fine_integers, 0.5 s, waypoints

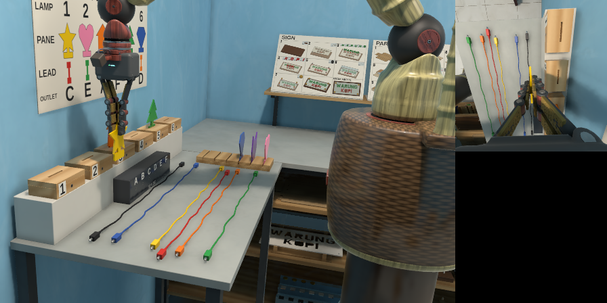R 708 240 228, 0 -1 -100, 100 2 0, 4. Base. Camera 206 1171 471, 23 -94 -27, -97 -25 6
70788,24012,22799,21986,22400,-93,351,0,0,0

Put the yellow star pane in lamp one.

75284,34342,23875,22001,22430,32,0,-4,2,0
